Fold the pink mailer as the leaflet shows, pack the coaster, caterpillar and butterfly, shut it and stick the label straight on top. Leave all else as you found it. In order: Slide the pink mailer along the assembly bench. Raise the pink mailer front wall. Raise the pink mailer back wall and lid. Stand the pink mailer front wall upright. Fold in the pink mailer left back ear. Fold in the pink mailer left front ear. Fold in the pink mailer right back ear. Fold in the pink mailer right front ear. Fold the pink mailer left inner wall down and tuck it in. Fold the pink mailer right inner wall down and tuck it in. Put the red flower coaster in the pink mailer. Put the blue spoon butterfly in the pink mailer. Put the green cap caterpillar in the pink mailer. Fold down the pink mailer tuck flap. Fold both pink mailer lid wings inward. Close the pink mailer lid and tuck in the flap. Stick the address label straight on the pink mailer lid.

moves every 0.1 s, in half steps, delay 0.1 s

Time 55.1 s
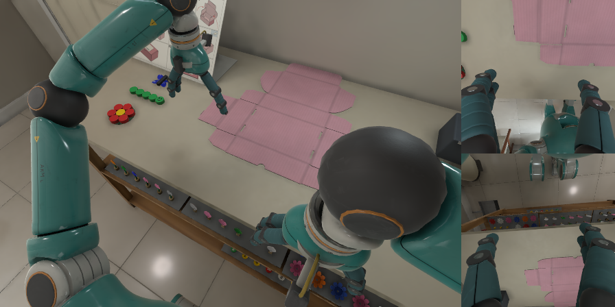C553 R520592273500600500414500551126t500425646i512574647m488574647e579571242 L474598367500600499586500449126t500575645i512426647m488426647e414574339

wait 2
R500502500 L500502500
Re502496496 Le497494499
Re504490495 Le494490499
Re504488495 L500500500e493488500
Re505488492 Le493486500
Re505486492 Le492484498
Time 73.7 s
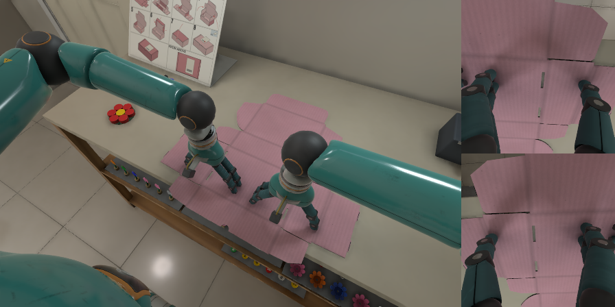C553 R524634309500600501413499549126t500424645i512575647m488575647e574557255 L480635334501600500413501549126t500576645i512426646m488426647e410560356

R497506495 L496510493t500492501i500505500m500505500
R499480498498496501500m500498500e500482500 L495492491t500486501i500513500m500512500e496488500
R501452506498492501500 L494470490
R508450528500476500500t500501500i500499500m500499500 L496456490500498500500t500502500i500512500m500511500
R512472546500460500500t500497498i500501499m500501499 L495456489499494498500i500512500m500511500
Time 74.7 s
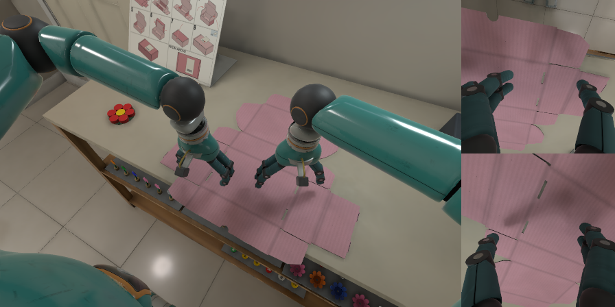C553 R528625327499600499400499497126t500426646i512574646m488574647e569554262 L479622328504600501407504537102t500573645i512455645m488452647e408553356

R519500566502440499500 L501502476501468490500i500511487m500512486
R519500566502442499500 L501506476503468489500i500504493m500508489e502498499
R518502564502442499500 L500508474503466489500i500502495
R517500565502442499500 L500506474503466489500t500491501i500501499m500501500
R517502565500442500500 L501508476501466490500t500476502i500508497m500506499
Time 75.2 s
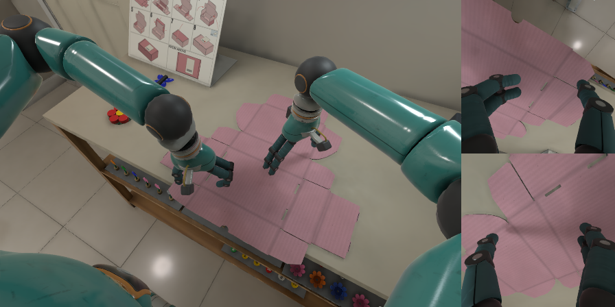C553 R533625344499600499417499445126t500425645i512574646m488574647e561556273 L479623322513599507401513507089t500573645i512468632m488467633e408553356

R518500564501442502500 L501506476503466489500t500486499i500500499m500501497
R518506559503446501500 L503506475504466491500t500485499m500501497
R512524542502462499500 L503506475504466491500t500489498
R506542522502480499500 L501506476503466489500t500489498
R504544507 L500508474503466489500t500494500e525510499
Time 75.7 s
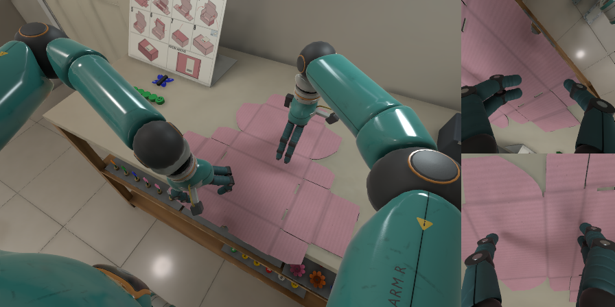C553 R536628358499600499448498414126t500425645i512574646m488574647e548561284 L480625316519597515405522477063t500549646i512469630m488469631e413556355

R501532502e498512501 L503508475503466489500t500499500
R500526500 L502508477502468492500t500502501
R500522500 L501510478502472492500t500503500
R499522498 L500518481502476492500t500504500
R501522497497500499500 L502520485504478491500t500505501i500504499m500504498
